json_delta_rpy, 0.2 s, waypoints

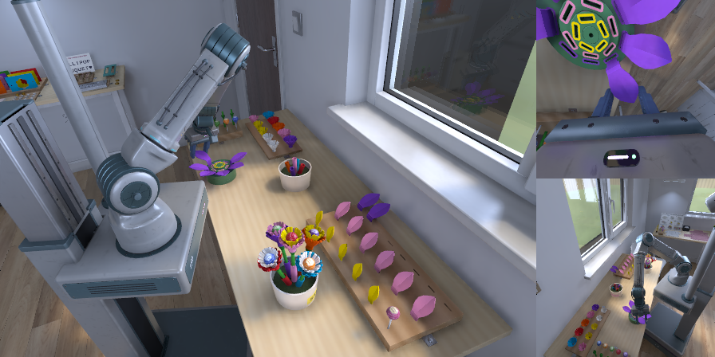R 97 486 59, -32 19 -93, -76 -63 14, 45. Base. Camera 410 -601 704, -4 81 -59, 100 -1 -9

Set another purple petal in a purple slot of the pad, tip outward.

{"arm": {"position": {"x": 1.0, "y": -0.9, "z": -4.0}}, "base": {"forward": 0.1, "left": 0.0, "turn_left": 0.0}}
